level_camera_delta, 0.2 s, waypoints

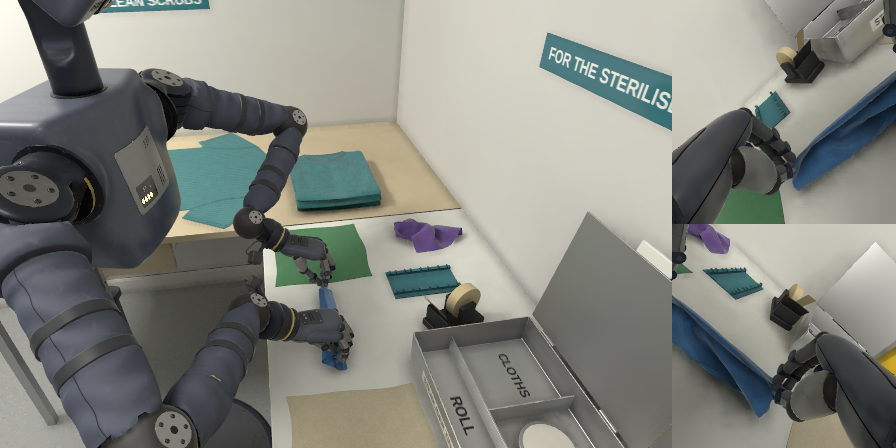R -13 702 605, 27 96 9, 90 -28 32, 0, tips 15 41 122, 21 54 125, 4 55 124, -13 51 122, -27 54 109. L -43 704 804, 28 96 0, -96 28 1, 0, tips 15 -41 123, 21 -54 125, 4 -52 125, -13 -48 122, -28 -50 109. Base. Camera 1611, -1 56 83, 100 1 0

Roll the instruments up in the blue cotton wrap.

R493506500501500498500t500502499i500499499m500501500r500500500l500500500 L493507499500500497500t501494498i500505498m500500499r500500500l500500500 B500500500
